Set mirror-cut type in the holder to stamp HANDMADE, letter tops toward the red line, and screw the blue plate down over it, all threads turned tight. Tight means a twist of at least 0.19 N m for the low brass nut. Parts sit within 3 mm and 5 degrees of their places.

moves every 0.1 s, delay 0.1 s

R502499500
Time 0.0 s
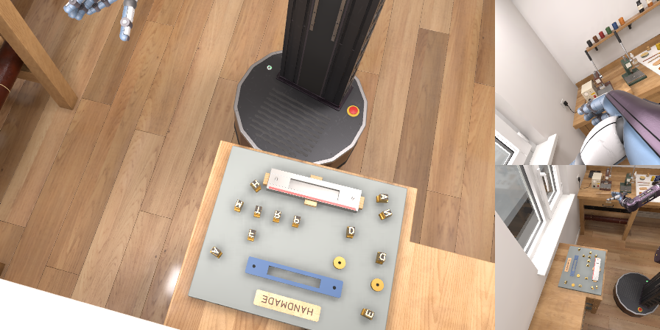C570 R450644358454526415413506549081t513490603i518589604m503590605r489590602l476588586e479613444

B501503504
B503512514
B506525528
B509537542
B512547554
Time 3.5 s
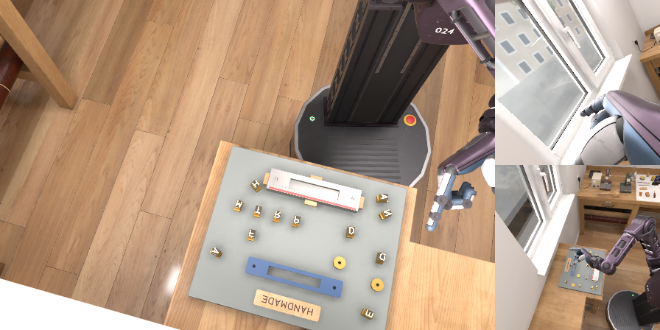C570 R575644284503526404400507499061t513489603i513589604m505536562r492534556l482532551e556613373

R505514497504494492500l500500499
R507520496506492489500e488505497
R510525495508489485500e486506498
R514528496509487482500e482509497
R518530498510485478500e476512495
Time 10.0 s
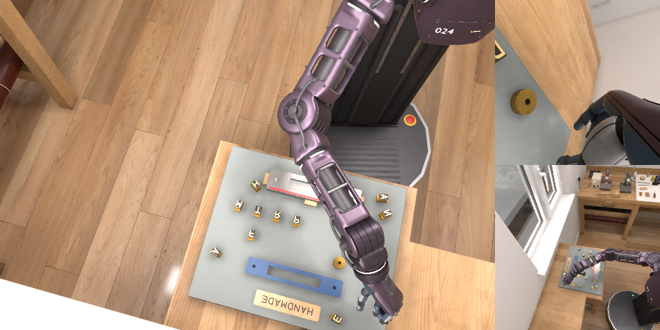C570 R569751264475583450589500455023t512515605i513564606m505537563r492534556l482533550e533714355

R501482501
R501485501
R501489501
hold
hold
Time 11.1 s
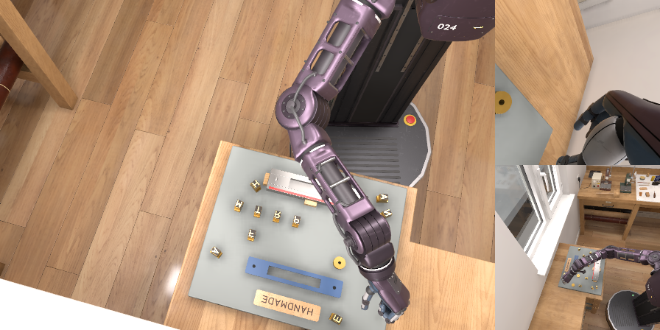C570 R569738264475583450589500455023t512515605i513564606m505537563r492534556l482533550e532706355

R501480501e500480500
R501488501
hold
hold
hold
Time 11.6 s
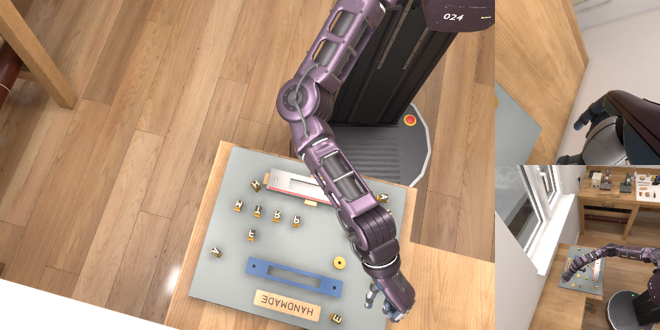C570 R569734264475583450589500455023t512515605i513564606m505537563r492534556l482533550e532701355

hold
R496504500
R489510499500501501500
R481520498500502501500
R475526498500502500500
R472530497500502500500
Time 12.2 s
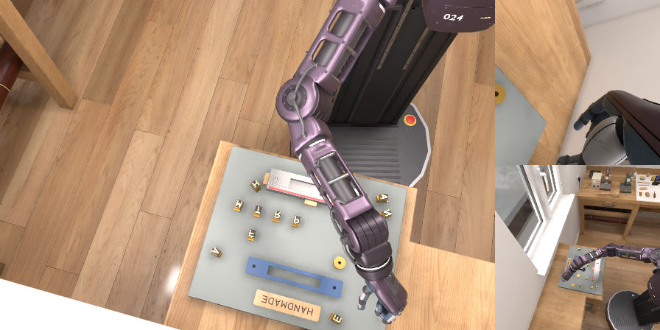C570 R564739263474583451588500453023t512515605i513564606m505537563r492534556l482533550e532702356

R472529497500502500500
R478522498
R485515499
R494507500
hold
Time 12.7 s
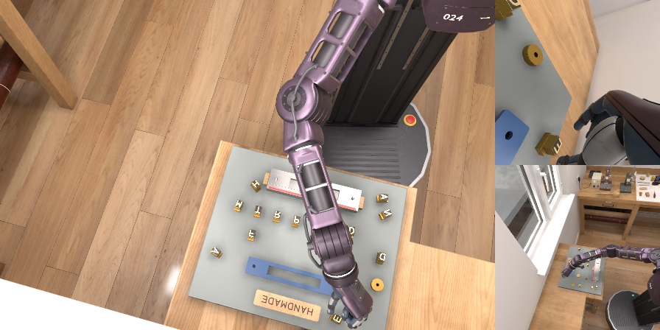C570 R553751261473583451587500452023t512515605i513564606m505537563r492534556l482533550e533705357

R501499501
hold
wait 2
R501503501t500508500i500494500
R501507500
R501509500t500508500i500494500
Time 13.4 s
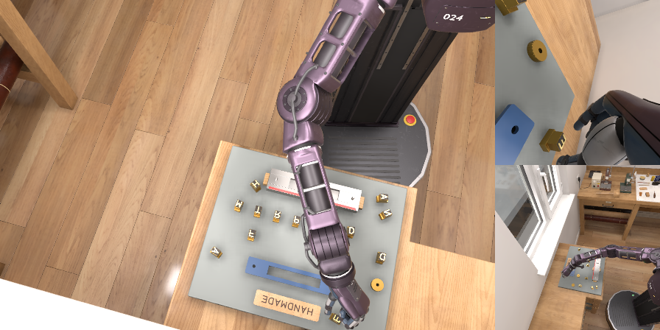C570 R553752261473583451587500451018t512519605i513561606m505537562r492534556l482533550e533705357

R500509500t500506499i500494499
R500507501t500506500i500494500
R501504501t500501500i500494500
R501501501t500499500i500495500
R501500501t501505499i501496499r500500499l500500499
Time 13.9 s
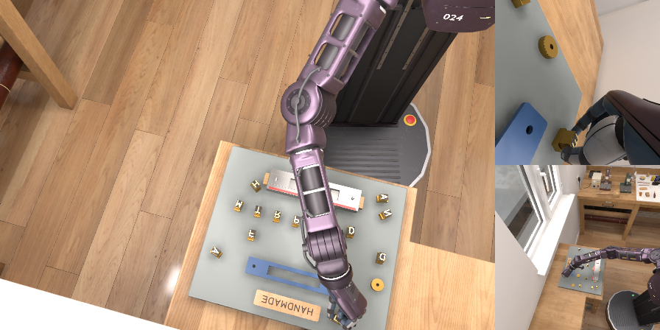C570 R553756261473583451587500451008t512525605i513554606m505537563r492534556l482533550e535706356

R501497501t501511497i501494498m500500498r500500498l500500498
R501493501t502515495i502490496m500500497r500500497l501500498
R501487501l501500498
R501482502499501500500t501513496i502487496m500500497r500500498l501500498
R500480509499504500500t501512497r500500498
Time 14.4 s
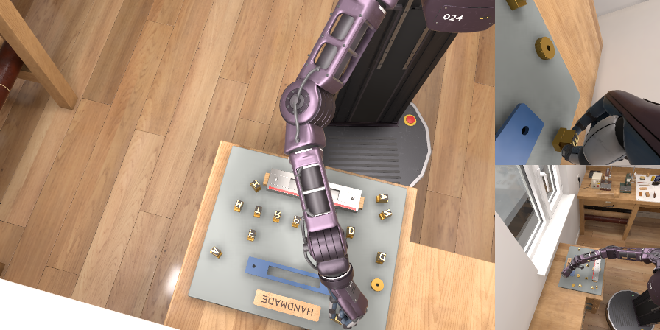C570 R553753261473583451587500451005t513528604i513553605m505537560r492534553l483533548e533705357

R500481519500508500500m500500497r500500498l500500498
R500485534501513500500
R500491545500517500500t501513496m500500497r500500498l500500498
R500498551500519500500
R500504551500520500500m500500498r500500498l500501498
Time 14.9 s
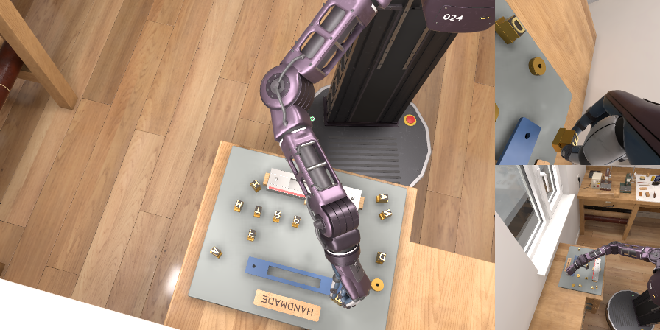C570 R552746275464583457577500436005t513527605i514553606m505537556r492533550l482533545e521708370

R500510550500521500500
R499515547500520500500m500501498r500501498
R499518539500516500500
R500517527501511500500
R501514514
